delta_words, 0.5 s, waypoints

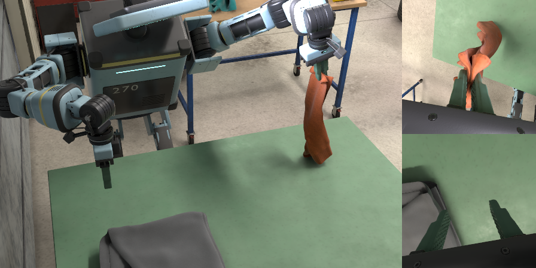R -264 927 1075, 2 100 -9, -24 9 97, 61. L 367 769 1366, 20 96 19, -92 25 -30, 9. Base. Camera 1091, 0 59 81, 100 0 0

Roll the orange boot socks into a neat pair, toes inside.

R right 0 L up 2 near 1 tipaway 2 cw 5 close 2
